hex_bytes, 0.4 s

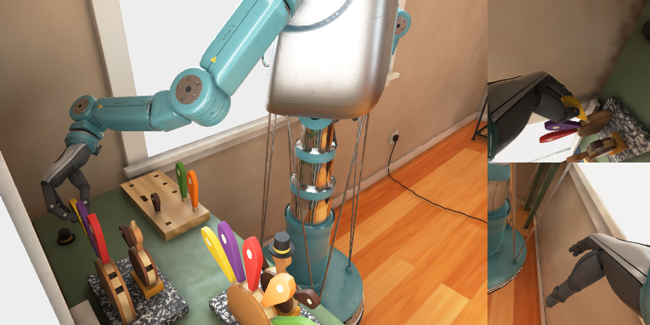R 296 644 1247, 0 100 0, -100 0 5, 96, tips 15 -12 123, 21 106 124, 4 106 125. L -346 430 549, 44 71 -55, 75 4 66, 7, tips 17 -34 125, 22 -56 126, 5 -57 125. Base. Camera 1336, -1 50 86, 100 2 0

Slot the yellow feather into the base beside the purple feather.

8008008008008008000008008008008008008008008008007F1800867800800800FFF800800800800800800800800800800800800
